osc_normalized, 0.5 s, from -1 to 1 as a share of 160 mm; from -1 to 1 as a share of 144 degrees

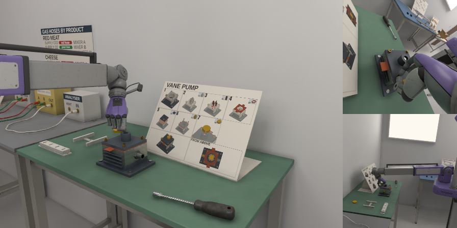R 723 165 917, 6 2 -100, -61 -79 -5, 0, tips 18 38 104, 19 56 103, 7 33 70, -8 29 64, -17 31 57. Base. Camera 192 -652 1235, 67 70 -25, 72 -69 -1

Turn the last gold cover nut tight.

[0.002, 0.003, 0.000, 0.000, -0.003, -0.014, 0.99, -0.017, -0.106, 0.096, -0.026, 0.093, 0.087, 0.000, 0.000, 0.000, 0.000, 0.000, 0.000, 0.000, 0.000, 0.000, 0.000, 0.000, 0.000]
